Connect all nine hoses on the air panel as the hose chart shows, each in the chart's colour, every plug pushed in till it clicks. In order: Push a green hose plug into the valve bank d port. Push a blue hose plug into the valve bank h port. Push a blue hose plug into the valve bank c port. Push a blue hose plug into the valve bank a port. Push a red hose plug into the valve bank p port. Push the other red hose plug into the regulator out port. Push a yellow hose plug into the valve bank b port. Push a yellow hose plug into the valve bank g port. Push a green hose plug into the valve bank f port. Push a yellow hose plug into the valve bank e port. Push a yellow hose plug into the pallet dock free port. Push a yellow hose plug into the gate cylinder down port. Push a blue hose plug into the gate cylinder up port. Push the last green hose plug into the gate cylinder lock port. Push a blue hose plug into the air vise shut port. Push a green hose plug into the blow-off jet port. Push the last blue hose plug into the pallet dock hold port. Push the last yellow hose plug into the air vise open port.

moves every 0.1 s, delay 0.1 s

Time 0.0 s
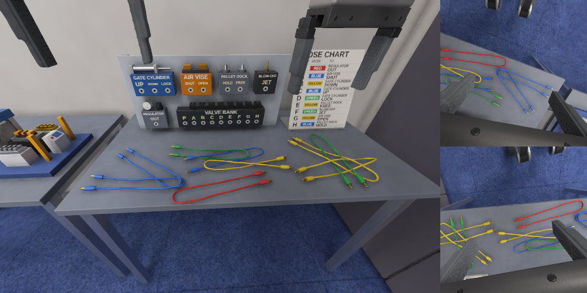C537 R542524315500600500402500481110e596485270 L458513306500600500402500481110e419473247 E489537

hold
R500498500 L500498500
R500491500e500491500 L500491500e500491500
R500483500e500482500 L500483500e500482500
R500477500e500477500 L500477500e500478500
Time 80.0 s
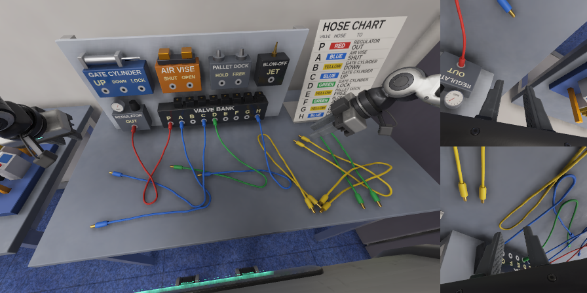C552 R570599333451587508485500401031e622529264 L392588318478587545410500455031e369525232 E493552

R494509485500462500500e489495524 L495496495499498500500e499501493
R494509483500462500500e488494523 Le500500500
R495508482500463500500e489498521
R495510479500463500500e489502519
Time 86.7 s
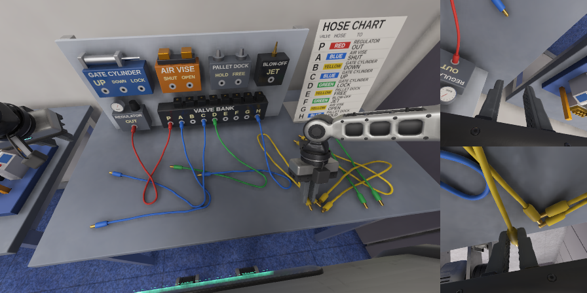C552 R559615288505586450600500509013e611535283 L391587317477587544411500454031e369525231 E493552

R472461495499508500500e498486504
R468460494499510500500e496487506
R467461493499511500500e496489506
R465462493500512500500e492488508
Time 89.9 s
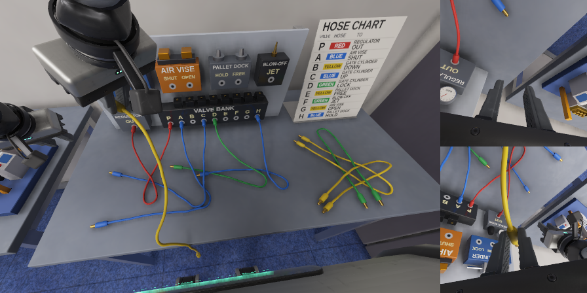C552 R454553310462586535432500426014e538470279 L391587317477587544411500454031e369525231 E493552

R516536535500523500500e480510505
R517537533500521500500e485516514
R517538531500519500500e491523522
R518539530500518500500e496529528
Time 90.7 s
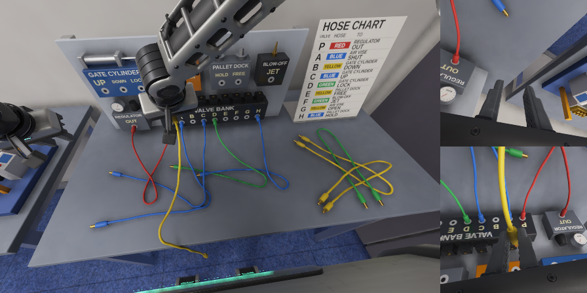C552 R468587336485586550404500472014e533493298 L391587317477587544411500454031e369525231 E493552

R514542525500513500500e510551526
R511541525500510500500e510554522
R508540526501508500500e505552515
R504536526501505500500e500543508
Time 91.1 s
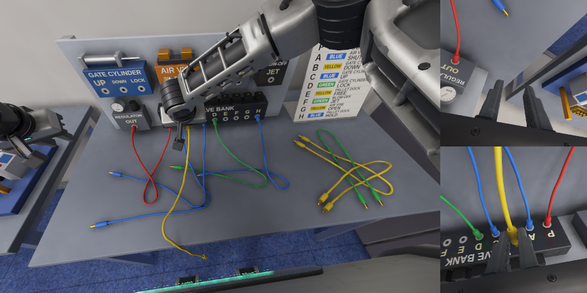C552 R472603346493586551401500485014e536516307 L391587317477587544411500454031e369525231 E493552

R500531523e498537504
R498524518500500500500e497531502
R499519514e496522500
R498513509
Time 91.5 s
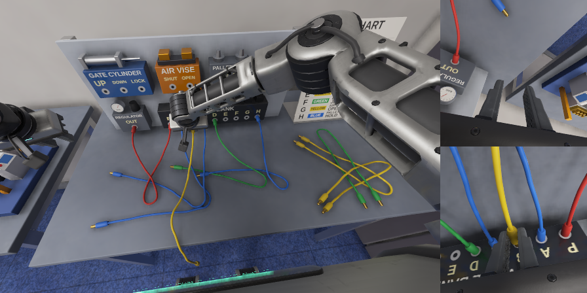C552 R472614354494586551401500487014e535530308 L391588317477587544411500454031e369525231 E493552

R499508505
R499502503
hold
R500500500
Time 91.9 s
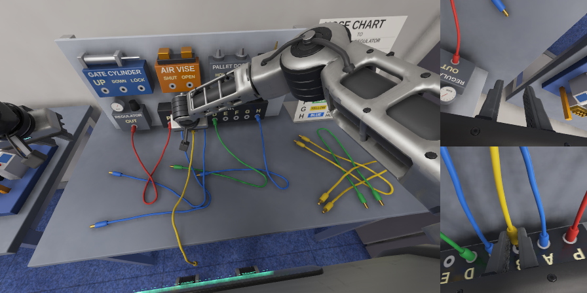C552 R472616356493586551401500487014e534531308 L391587317477587544411500454031e369525231 E493552

hold
hold
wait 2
R499500503498500500500
R499500505496500500500
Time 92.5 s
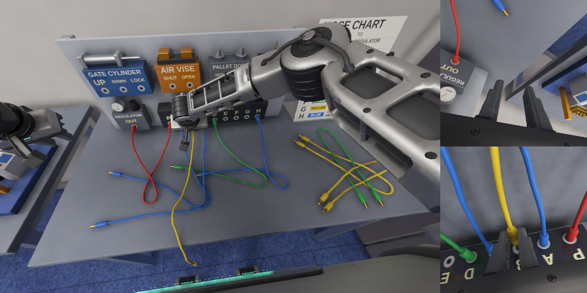C552 R472616356493586551401500487014e534532308 L391587317477587544411500454031e369525231 E493552

R499500507496500500500
R499500508497500500500
R499500508498500500500
R499499509
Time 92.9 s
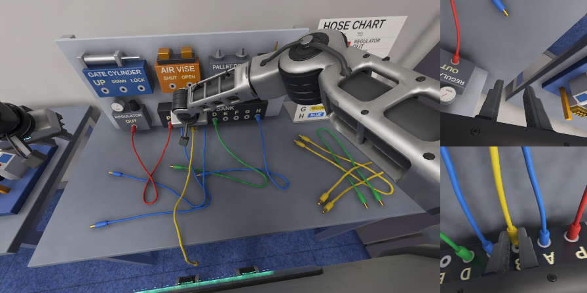C552 R472616359494588546401499487014e533534308 L391587317477587544411500454031e369525231 E493552

R499499510
R498498512
R498497515
R498496514
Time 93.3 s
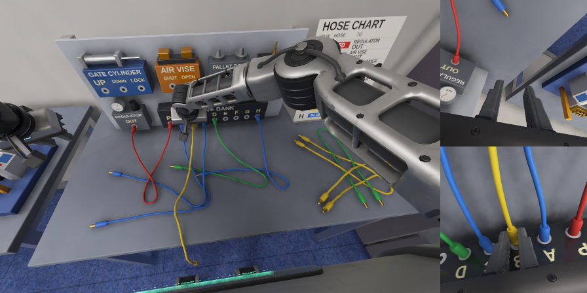C552 R471616362494589545401500487014e531536307 L391587317477587544411500454031e369525231 E493552

R499497513
hold
R499497509
hold
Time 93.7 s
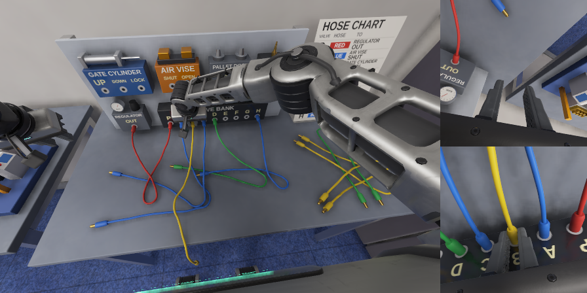C552 R471616364494590544401500487014e531537307 L391587317477587544411500454031e369525231 E493552

hold
R500498504
R500500499
hold
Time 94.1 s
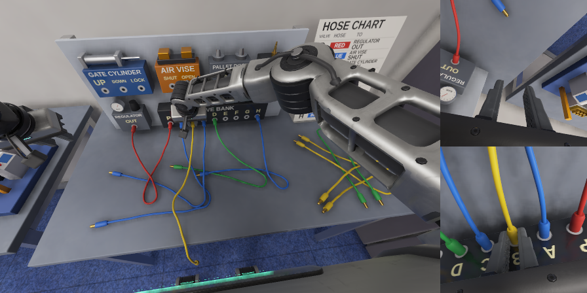C552 R471616363494589545401500487014e532536307 L391587317477587544411500454031e369525231 E493552

R500500499501500500517
hold
R500500499
hold
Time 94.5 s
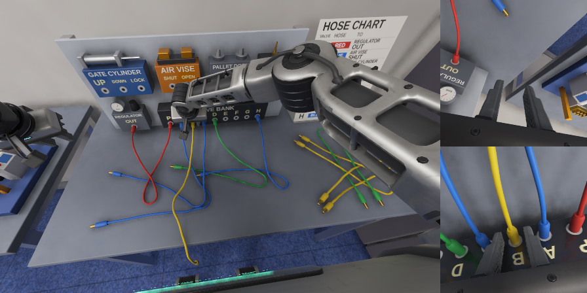C552 R471616363494589546401500487031e532536307 L391587317477587544411500454031e369525231 E493552

hold
hold
R501494495e503489501
R502488488
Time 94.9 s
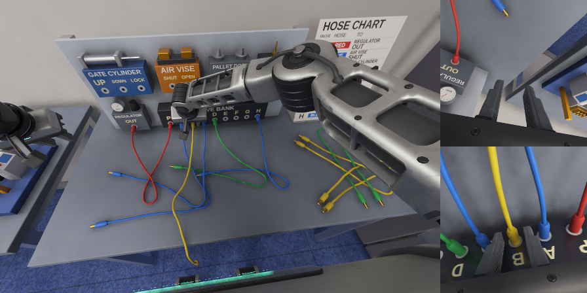C552 R471614362494589546401500487031e532534307 L391587317477587544411500454031e369525231 E493552

R506483481500498500500
R511483475500496500500
R520486472500491500500 L500500500
R529491471500485500500e541475504
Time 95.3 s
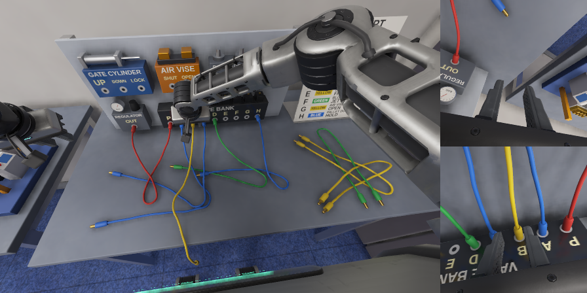C552 R478608351489588546403500477031e542524309 L391587317477587544411500454031e369525231 E493552

R539496473500479500500e550481502
R545500475500475500500e563492498
R547503476500474500500e570506493
R548503477500473500500e570508486
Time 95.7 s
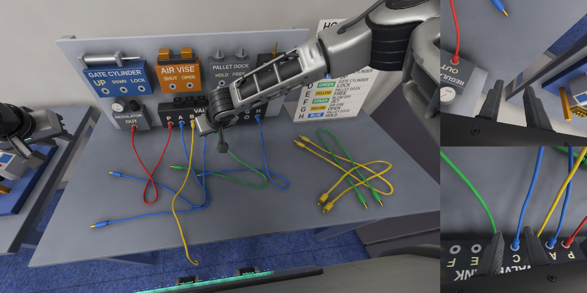C552 R494608342476588541414500449031e567520309 L391587317477587544411500454031e369525231 E493552

R548503477500473500500e570510478
R547503477500473500500e565514472
R546504477500474500500e560512467
R546503478500474500500e553510463
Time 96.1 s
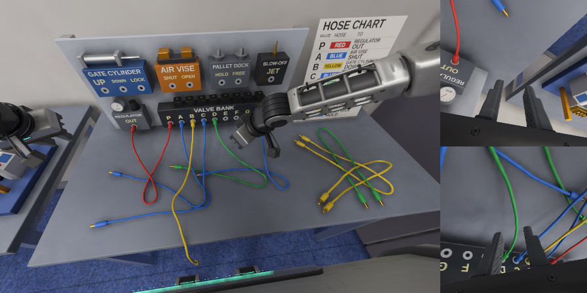C552 R514609332462588529441500420031e596525297 L391587317477587544411500454031e369525231 E493552

R545504478500475500500e544505463
R543504479500476500500e536503464
R542503480500476500500e533509463
R544504479500475500500e529516460
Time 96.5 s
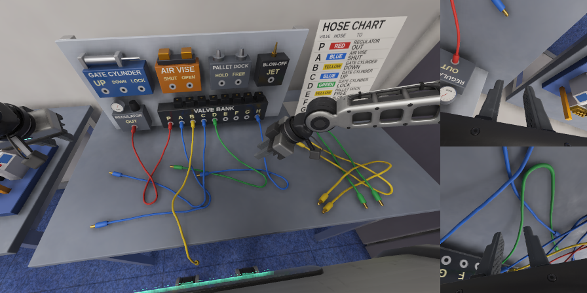C552 R536610322453588511477500403031e613528281 L391588317477587544411500454031e369525231 E493552

R547503478500474501500
R548503476500473501500
R548502477500472500500
R548503477500472500500
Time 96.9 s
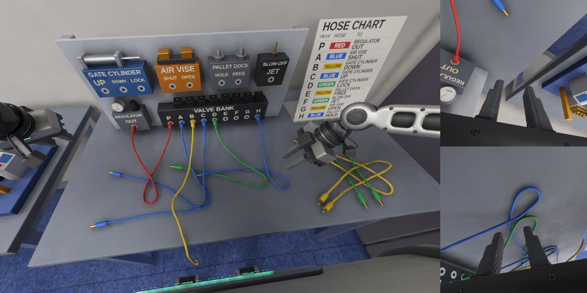C552 R557611312451587492516500401031e622531266 L391587317477587544411500454031e369525231 E493552

R548504477500473500500
R549504476500473500500
R546503478500474500500
R541503481500477500500
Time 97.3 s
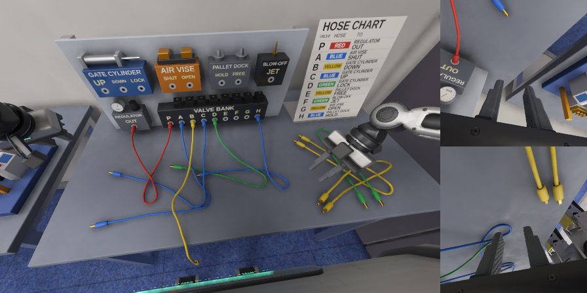C552 R577613302457587475551500414031e625532257 L391587317477587544411500454031e369525231 E493552

R532503485500482500500
R522502490499487500500
R512501495499493500500
R505500498
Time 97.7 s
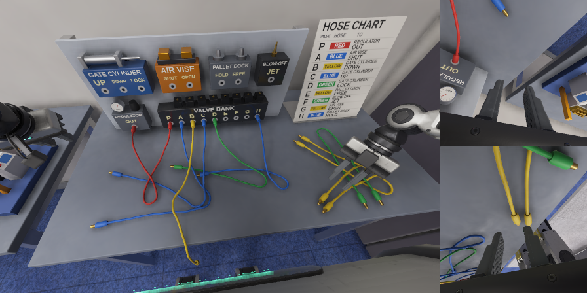C552 R585613298461586468564500423031e625532255 L391587317477587544411500454031e369525231 E493552

hold
R500500500500500499500
hold
hold
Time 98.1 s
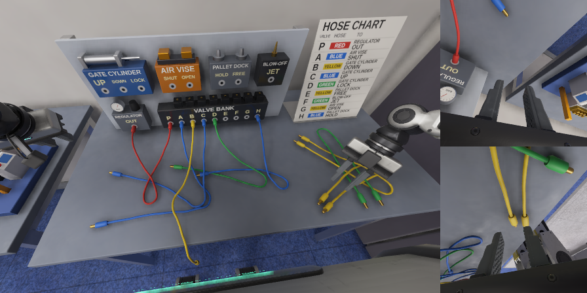C552 R585613298462587468564500423031e625532255 L391587317477587544411500454031e369525231 E493552

R493506495504499496496
R486513490507499492494
R484517489507499491500
R487519491506499493500
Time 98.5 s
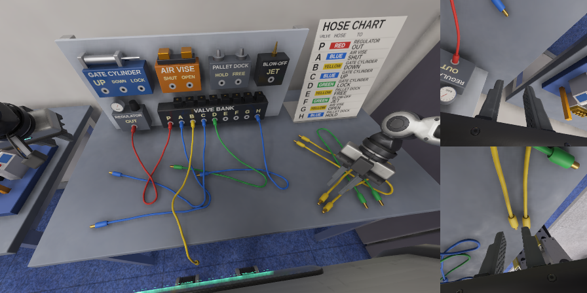C552 R581618295470592474565500424025e626532254 L391587317477587544411500454031e369525231 E493552

R492520495504500496500
R497519498
R500515500
R500511500
